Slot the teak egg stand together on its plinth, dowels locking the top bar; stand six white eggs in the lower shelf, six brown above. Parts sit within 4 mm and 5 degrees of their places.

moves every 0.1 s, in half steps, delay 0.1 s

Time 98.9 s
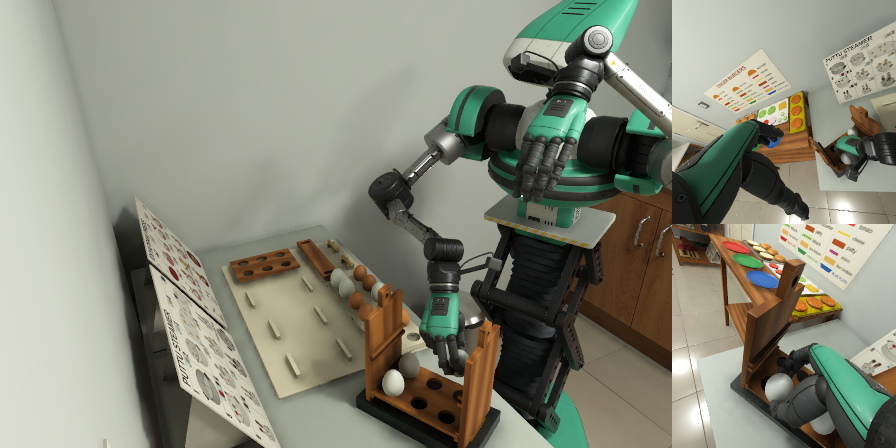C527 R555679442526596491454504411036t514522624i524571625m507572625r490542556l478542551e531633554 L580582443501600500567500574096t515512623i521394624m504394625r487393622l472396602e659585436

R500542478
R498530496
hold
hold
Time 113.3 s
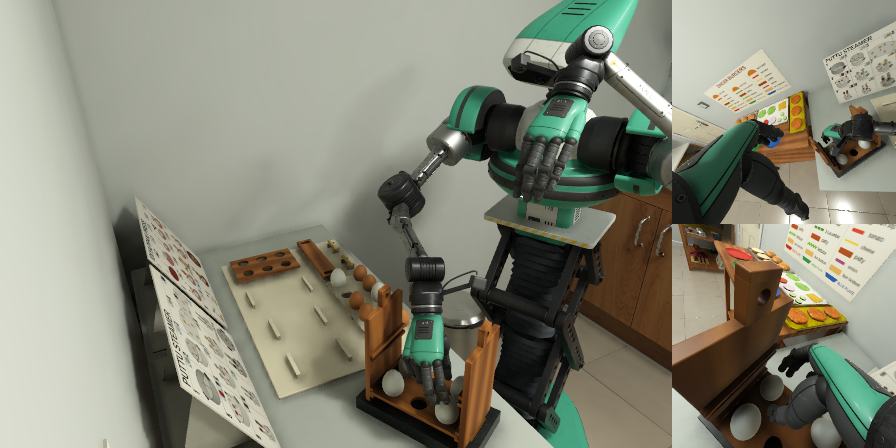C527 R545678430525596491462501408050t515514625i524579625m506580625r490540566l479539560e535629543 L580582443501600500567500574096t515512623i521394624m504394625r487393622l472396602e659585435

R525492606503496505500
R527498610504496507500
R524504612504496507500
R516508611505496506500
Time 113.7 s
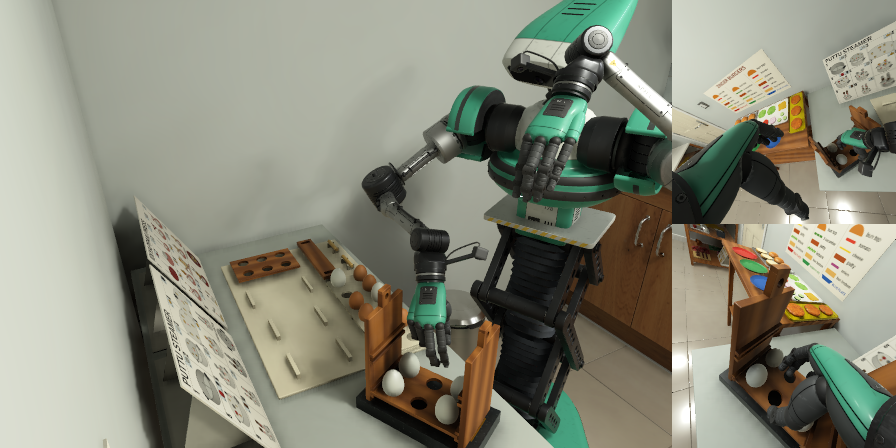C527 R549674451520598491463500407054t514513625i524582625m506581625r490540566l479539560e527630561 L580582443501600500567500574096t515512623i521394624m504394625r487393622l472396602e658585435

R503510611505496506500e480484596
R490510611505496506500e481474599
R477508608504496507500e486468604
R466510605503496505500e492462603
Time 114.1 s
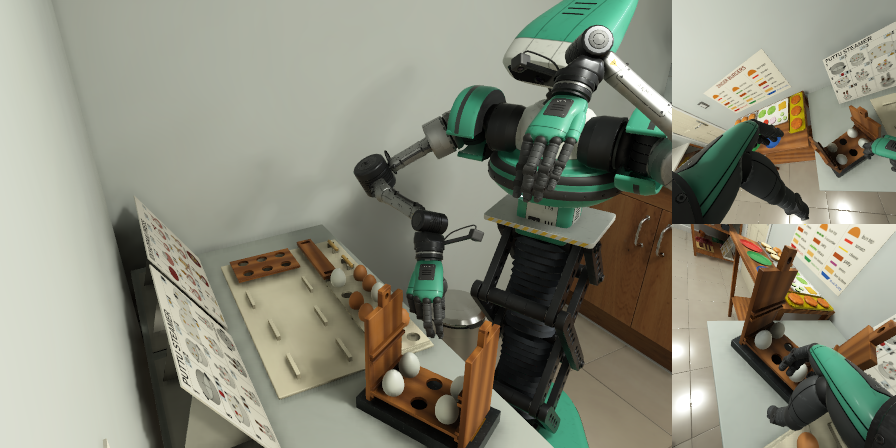C527 R549676477515599494466500406054t514513625i524582625m506581625r490540566l479539560e522626587 L580582443501600500567500574096t515512623i521394624m504394625r487393622l472396602e659585435

R458510602504498507500e498452602
R455510602505498506500
R453508601505496506500
R452508599504496507500
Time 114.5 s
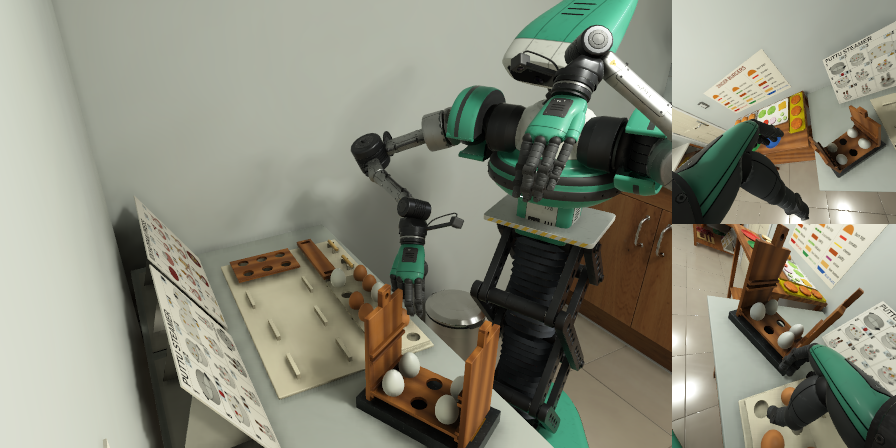C527 R539678498510599496467500406054t514513625i524582625m506581625r490540566l479539560e522615608 L580582443501600500567500574096t515512623i521394624m504394625r487393622l472396602e659585435

R451510597503496505500
R452510599503498505500
R455512600504498507500
R458514598504498507500
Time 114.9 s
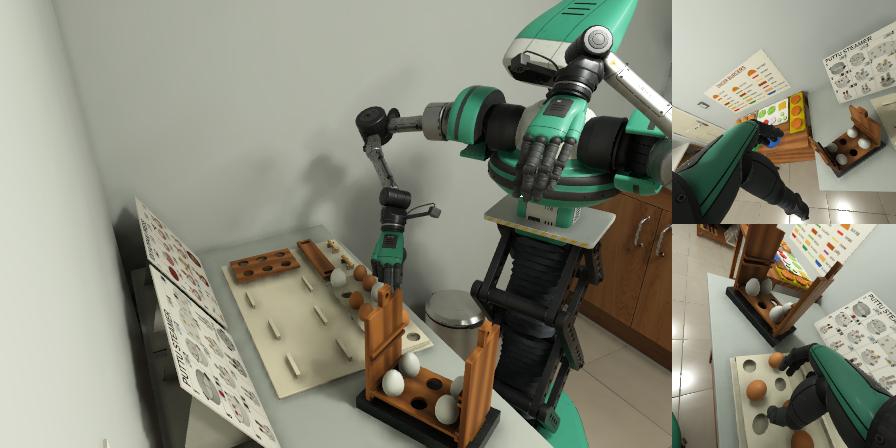C527 R530679516506600497469499405054t514513625i524582625m506581625r490540566l479539560e526603621 L580582443501600500567500574096t515512623i521394624m504394625r487393622l472396602e659585435

R468522591503498505500
R478530579503498505500
R489542553
R496544527501498502500
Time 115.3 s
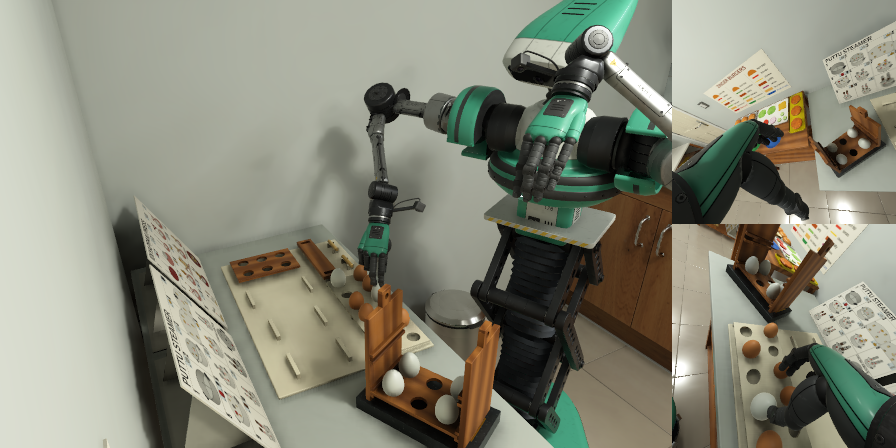C527 R523683536501600499471499404054t514513625i524582625m506581625r490540566l479539560e533589630 L580582443501600500567500574096t515512623i521394624m504394625r487393622l472396602e659585436

R499528507
R500510500
hold
hold
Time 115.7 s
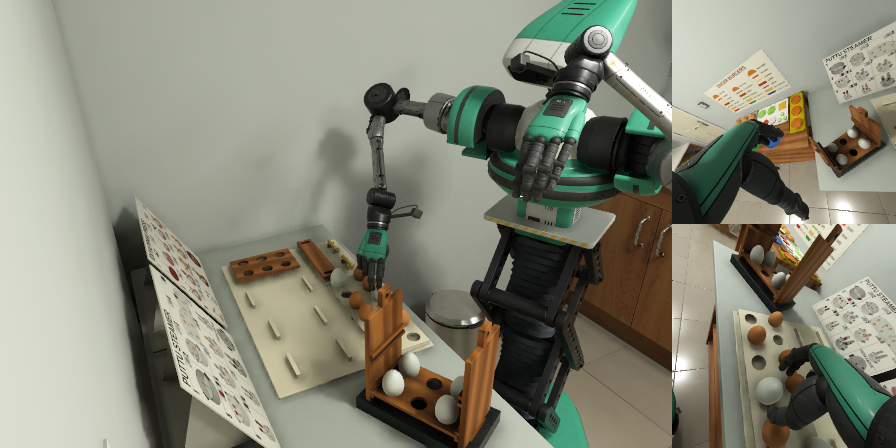C527 R522690539500600499472499404054t514513625i524582625m506581625r490540566l479539560e533590630 L580582443501600500567500574096t515512623i521394624m504394625r487393622l472396602e659585435

R500518500t501503500i500497500m500497500
R500536500t501505500i500495500m500495500
R500540500503502501500t500505500i500495500m500495500
R497532499t500504500i500495500m500495500
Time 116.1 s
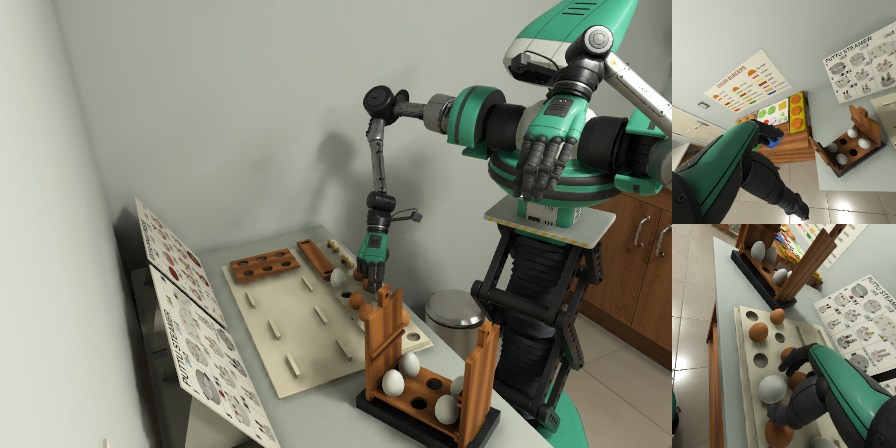C527 R522693539500600500472500404049t515515625i524579625m506579625r490540566l479539560e532593629 L580582443501600500567500574096t515512623i521394624m504394625r487393622l472396602e659585436

R499520498t500504500i500495500m500495500
R500506500t500504500i500495500m500495500
Rt500504500i499500500m500498500
Rt500505500m500501500
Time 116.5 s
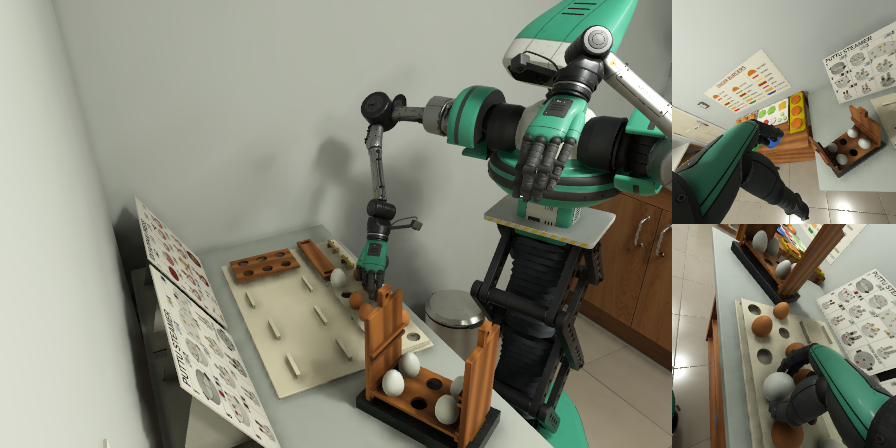C527 R522698539500600501471501404039t515520625i524574626m506573625r490540566l479539560e531596628 L580582443501600500567500574096t515512623i521394624m504394625r487393622l472396602e659585435

Rt500504499i499497499m500498499
Rt501509498i500492499m500493498r500501498l500500498
Rt501515496i499489498m500490497r500500497
Rt501516496i499489498m500490497r500500497l501500497
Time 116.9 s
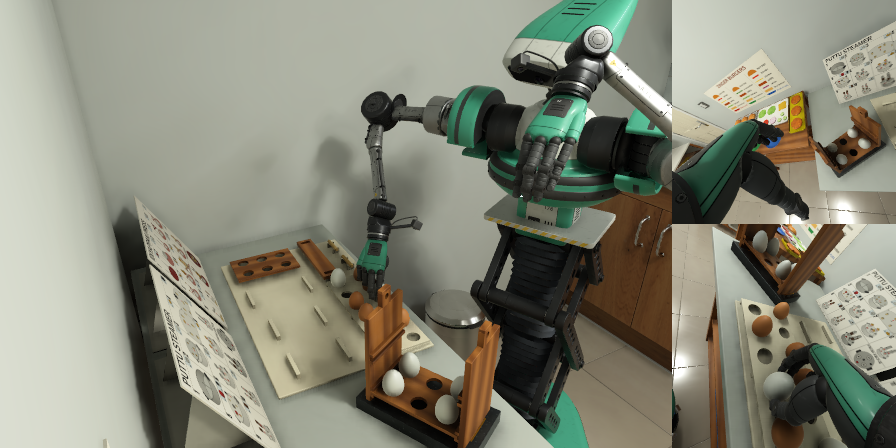C527 R522698539500600501471501404037t515522624i524575625m506573625r490540565l479539559e531596628 L580582443501600500567500574096t515512623i521394624m504394625r487393622l472396602e659585435

Rr500500497
Rr500500497l501501497
Rr500500497
Rr500500497l500500498
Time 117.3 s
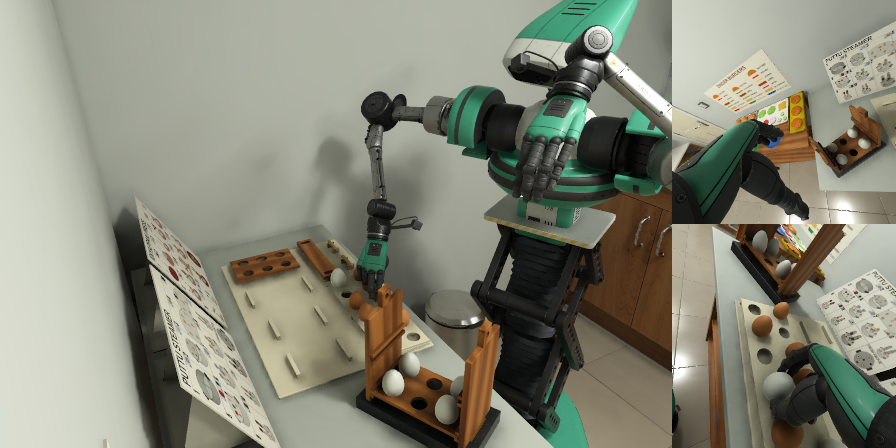C527 R522698539500600501471501404035t515523624i524574625m506572625r490540561l479539556e531596628 L580582443501600500567500574096t515512623i521394624m504394625r487393622l472396602e659585435

R501496502r500501497l500500498
R502474499
R504448494500498500500
R510438472t501516496m500492498r500501498l500501498
